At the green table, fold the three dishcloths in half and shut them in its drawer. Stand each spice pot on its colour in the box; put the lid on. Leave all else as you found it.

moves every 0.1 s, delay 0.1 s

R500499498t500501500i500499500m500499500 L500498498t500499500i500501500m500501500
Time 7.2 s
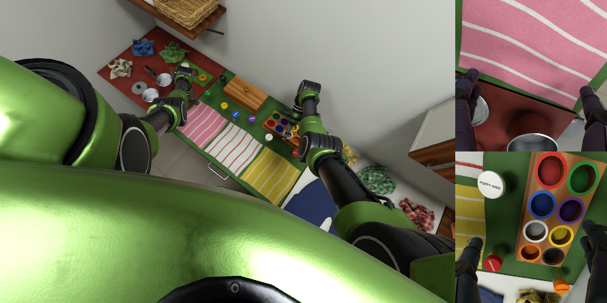C571 R583711357500600500535500594126t500425646i512574647m488574647e572625294 L443725390500600500465500406126t500575645i512426647m488426647e452629329 E521571

R501499501505500498500t500509500i500491500m500491500 L500495498503501499500t500491500i500509500m500509500
R503498505511500496500t500512500i500488500m500488500 L500489498508502497500t500488500i500512500m500512500
R504497508518500493500t500511500i500489500m500489500 L500483497513503496500t500489500i500511500m500511500
R505496510522500492500t500510499i500490499m500490499 L500479495517504495500t500489500i500511500m500511500
R505494508523498491500t500511500i500489500m500489500 L501476494518506495500t500489500i500511500m500511500
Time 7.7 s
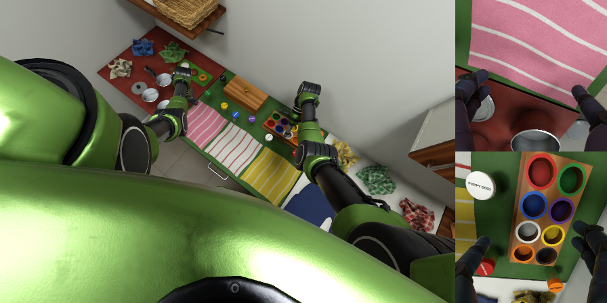C572 R584710359504599511535488593106t500438646i512561647m488561647e570630288 L443722390503600508463509407107t500563646i512439647m488439647e452635321 E521571

R504490506522494490500t500511500i500489500m500489500 L503475494518510496500t500489500i500511500m500511500
R503487503519491488500t500512500i500488500m500488500 L505473495518514498500t500489500i500511500m500511500
R502484500517488487500t500511500i500489500m500489500 L507472495518517500500t500489500i500511500m500511500
R502482498516486486500t500503500i500498500m500498500 L508471494518518501500t500498500i500502500m500502500
R502481496516485486500t500512499i500491499m500491499 L509471494518519502500t500489499i500509499m500509499
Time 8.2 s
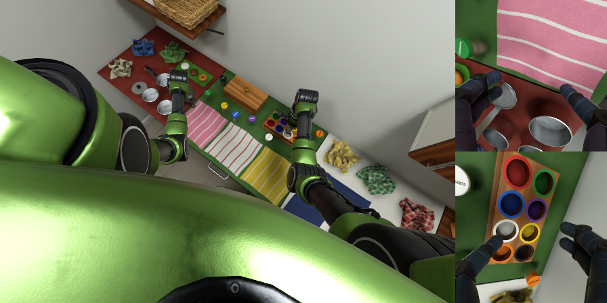C571 R586707363515592536524461589075t500453646i512545647m488545647e566641273 L444713390510595528452529417076t500547646i512454647m488454647e452646302 E521571

R502481495514484486500t500502500i500499500m500499500 L509472493517519502500t500500499i500501500m500501500
R502482494511484486500t500512498i500490499m500490499 L510475492515520503500t500489499i500509500m500509500
R502485492506482486500t500498500i500501500m500501500 L511479491512520505500t500501500i500501500m500501500
R502488489501481487500i500501500m500501500 L514484490508520507500
R502491487496479487500 L515487489505520509500i500498500m500498500
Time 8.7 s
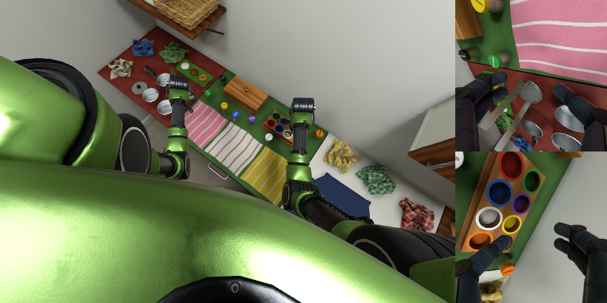C571 R587699362521580556493444583060t500462645i512539646m488539646e562647260 L448702388517587546430543443062t500540645i512461647m488461647e454650287 E521571

R503492485494479487500 L516489488503521510500
R503492484493479487500 L516490486503521511500
R503492483492479487500 L517490486503521511500
R502492483492479487500 L517491486503521511500
R502492484492479486500 L516490487503520511500
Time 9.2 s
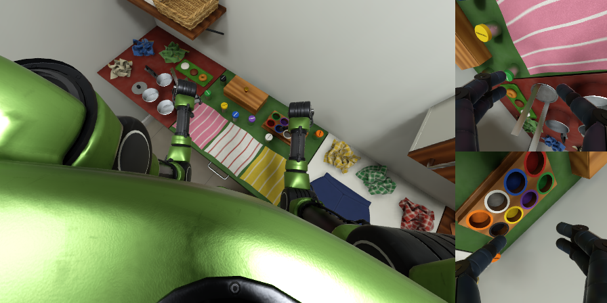C571 R587696356519581555461455580065t500458645i512541646m488541646e561649254 L454698383518588545412534467066t500542645i512460647m488460647e455652279 E521571

R502493484492479487500 L516491487503520511500
R502493485492479487500 L516490487503520511500
R502492485492479487500 L516491486502521511500
R502493484492478487500 L517491486502521511500
R501493484492478488500 L517492486501522511500
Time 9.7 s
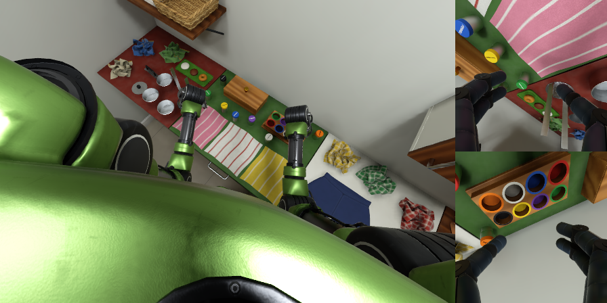C571 R588694351518584551433472569066t500458645i512541646m488541646e559650249 L461695378516589543402521494066t500542645i512460647m488460647e455652272 E521571

R500496483491477490500 L518494486500522510500
R500497483490477491500 L519495485499523510500
R499498482490477492500 L519496485499523510500
R499498482490477492500 L519497485498523510500
R499498482490477493500 L519497485498523510500
